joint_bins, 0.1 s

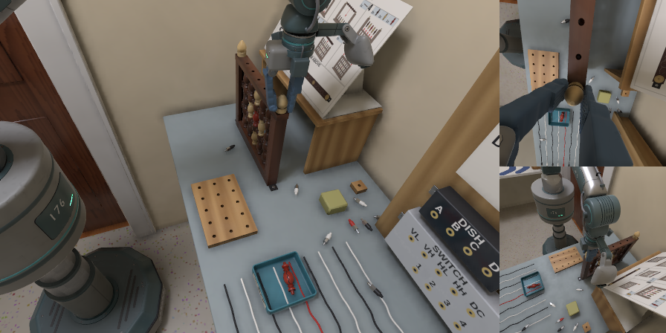R joints -11 50 59 0 71 95, 725 132 292, 0 0 -100, 99 10 0, 26. Torso joints 269. Camera 591 -421 690, 6 67 -74, 100 -6 4

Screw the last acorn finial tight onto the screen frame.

129 127 129 129 128 166 0 128
